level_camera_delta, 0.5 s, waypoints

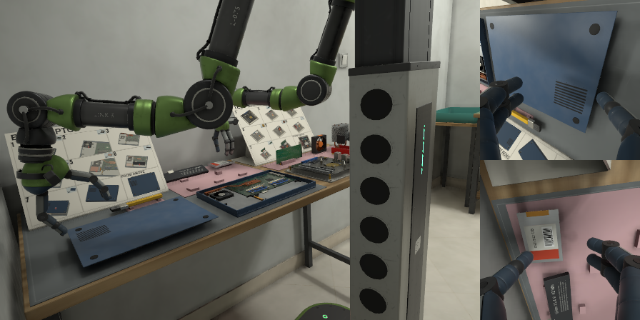R -96 265 1292, -1 100 1, 58 1 -82, 70, tips 0 -44 146, 12 43 147, -12 43 147. L -377 245 648, 38 88 28, -70 48 -53, 96, tips 0 57 145, 12 -56 146, -12 -55 146. Base. Camera 343, -2 24 97, 100 9 0

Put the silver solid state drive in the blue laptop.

R481503529499500500501t500500500i500500500m500500500 L500500500500500500501t500500500i500500500m500499500 B500500500
